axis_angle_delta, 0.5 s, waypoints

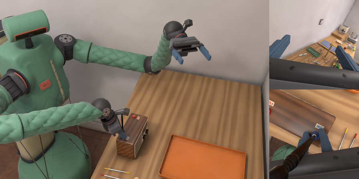R 696 -132 140, 30 32 -90, 71 -70 0, 25. L 937 31 535, 72 -69 -7, -68 -73 7, 110. Base. Camera 1190 -929 1171, -37 68 -63, 88 47 0

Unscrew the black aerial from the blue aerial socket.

right position: 0.0 -0.2 0.0; rotation: 0.00 0.00 -1.00 48.7
left position: 0.1 -0.1 0.0; rotation: -0.57 0.81 0.14 0.1
base: 0.0 0.0 0.0
